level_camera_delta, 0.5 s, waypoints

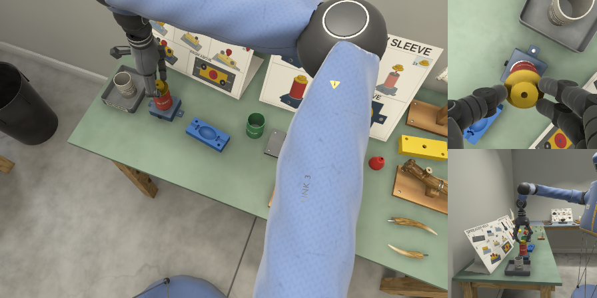R -208 755 534, -1 100 0, -2 0 100, 37, tips 0 -31 177, 15 29 178, -15 29 178. Base. Camera 901, -2 92 40, 100 2 0

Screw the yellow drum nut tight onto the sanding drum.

R500498501501400500502t500498500i500501500m500501500 B499500500
